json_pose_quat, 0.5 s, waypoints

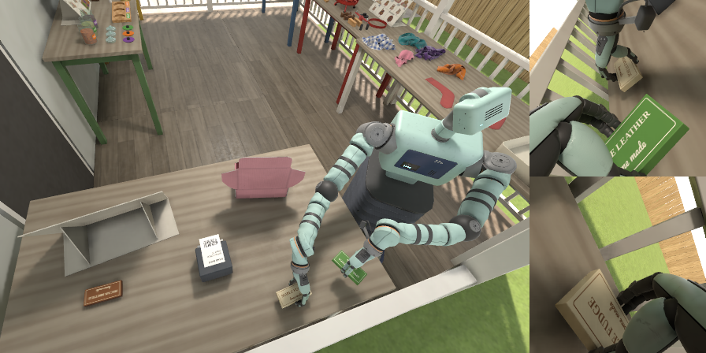R 712 -345 841, 21 -23 -95, 73 68 0, 51, tips 13 6 105, 18 70 105, 3 71 105. L 569 -183 899, 2 3 -100, -86 50 0, 51, tips 13 -7 104, 18 -70 105, 3 -70 105. Base. Camera 1000 -438 1839, -59 -15 -79, -34 94 7
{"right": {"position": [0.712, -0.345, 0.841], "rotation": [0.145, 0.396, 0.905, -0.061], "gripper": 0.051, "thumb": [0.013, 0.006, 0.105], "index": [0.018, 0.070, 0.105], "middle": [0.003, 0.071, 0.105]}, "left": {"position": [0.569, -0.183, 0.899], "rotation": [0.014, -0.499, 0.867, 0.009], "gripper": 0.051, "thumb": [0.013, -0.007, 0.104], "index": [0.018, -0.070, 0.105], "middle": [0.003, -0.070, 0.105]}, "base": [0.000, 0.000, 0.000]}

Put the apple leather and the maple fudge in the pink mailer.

{"right": {"position": [0.712, -0.345, 0.900], "rotation": [0.146, 0.389, 0.908, -0.061], "gripper": 0.036, "thumb": [0.014, 0.022, 0.103], "index": [0.017, 0.059, 0.104], "middle": [0.003, 0.064, 0.104]}, "left": {"position": [0.569, -0.183, 0.900], "rotation": [0.015, -0.498, 0.867, 0.009], "gripper": 0.036, "thumb": [0.014, -0.025, 0.102], "index": [0.018, -0.059, 0.104], "middle": [0.003, -0.063, 0.104]}}
